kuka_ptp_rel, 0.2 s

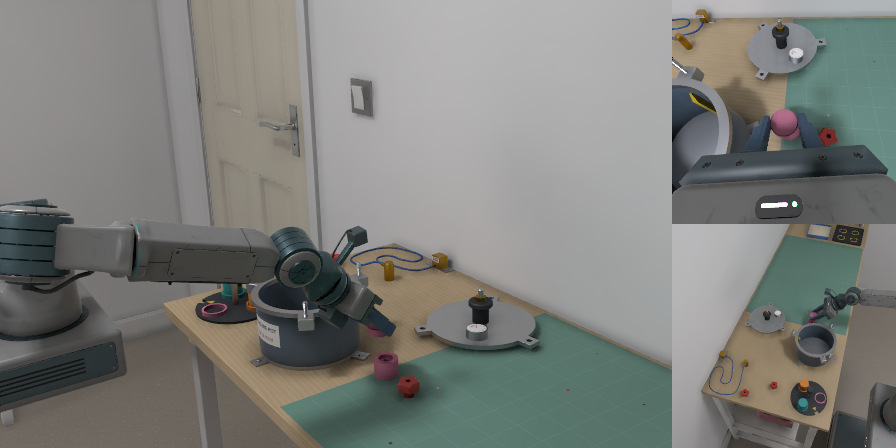R joints 102 74 78 102 121 -32 -24, 511 -404 95, 70 11 -71, 16 -99 0, 38. Torso joints 488. Camera -119 -1379 645, 48 82 -31, 86 -51 -5

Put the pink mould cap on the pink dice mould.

PTP_REL {A1 3.59, A2 1.70, A3 0.51, A4 1.19, A5 0.21, A6 -1.06, A7 -3.50}
GRIP(34.8)
